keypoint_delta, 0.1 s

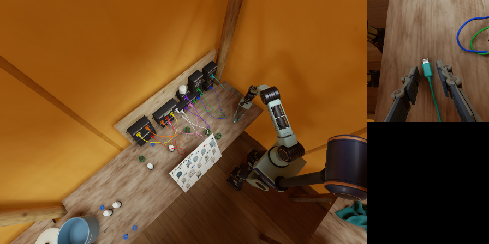R 442 1407 664, -30 84 -46, -83 0 56, 35. Base. Camera 1453, -3 91 40, 100 3 0

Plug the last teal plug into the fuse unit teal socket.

R500500500492500506508500494 B500500500
